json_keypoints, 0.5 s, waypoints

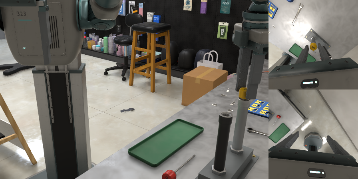R 596 91 326, 0 0 -100, 0 -100 0, 128. L 546 657 223, 0 0 -100, 99 15 0, 43. Camera 1237 353 506, -93 1 -37, 1 100 0
{"right": {"points": [595.9, 91.1, 446.2, 595.6, 164.9, 326.1, 595.6, 16.9, 326.3]}, "left": {"points": [545.6, 656.8, 343.0, 576.7, 661.3, 223.0, 514.8, 652.0, 223.0]}}

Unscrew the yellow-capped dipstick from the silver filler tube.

{"right": {"points": [596.2, 90.7, 446.0, 596.1, 164.6, 325.9, 596.0, 16.6, 326.0]}, "left": {"points": [545.9, 656.9, 342.7, 556.4, 658.0, 222.7, 536.6, 655.6, 222.6]}}
